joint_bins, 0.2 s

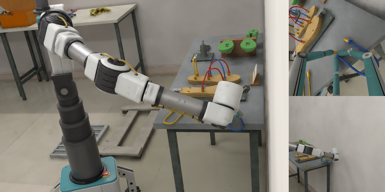R joints 66 62 -86 43 -33 80 -116, 617 -438 821, 20 74 -65, -10 -64 -76, 12, tips 0 -16 199, 10 3 197, -10 3 198. Torso joints 308. Base. Camera 232 -1623 1511, 7 91 -42, 98 -15 -16

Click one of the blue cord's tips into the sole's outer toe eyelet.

142 151 129 181 92 95 144 0 128 128 128 128 128 128 128 128 128 128 128 128 128
